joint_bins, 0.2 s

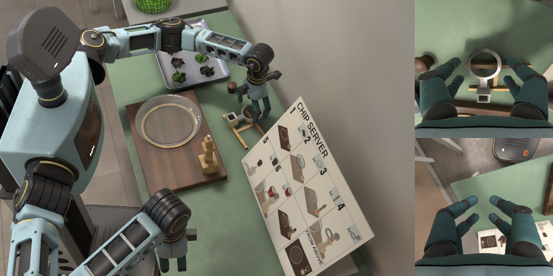R joints 142 77 -122 125 -70 99 130, 361 -300 200, 0 1 -100, -12 99 1, 18, tips 19 -17 131, 19 17 131, -19 17 131, -19 -17 131. L joints 65 42 -58 79 -111 100 -28, 551 272 51, 0 0 -100, 53 -85 0, 78, tips 19 47 131, 19 -47 131, -19 -47 131, -19 47 131. Torso joints 668. Base. Camera 455 -683 1200, -3 58 -81, 100 6 1

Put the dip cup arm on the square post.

128 128 128 128 128 128 128 42 128 128 128 128 128 128 128 128 128 128 128 128 124 128 126 127 126 123 127 177 128 128 128 128 128 128 128 128 128 128 128 128 128 128 128 128
